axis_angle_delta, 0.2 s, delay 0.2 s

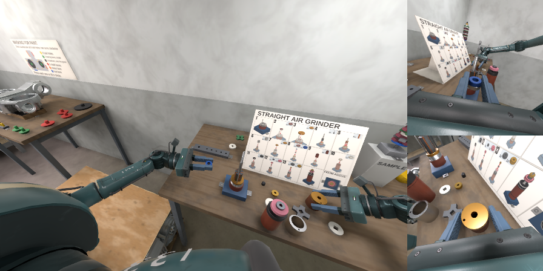R 511 -299 39, 23 76 -61, 95 -30 -1, 60. L 452 120 152, 21 -98 0, -98 -21 0, 27. Base. Camera 111 28 558, 75 26 -61, 33 -95 0

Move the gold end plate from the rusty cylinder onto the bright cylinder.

right position: 0.0 -0.1 0.7; gripper: 6.7
left position: 0.0 0.0 0.0; gripper: 0.0
base: 0.0 0.0 0.0
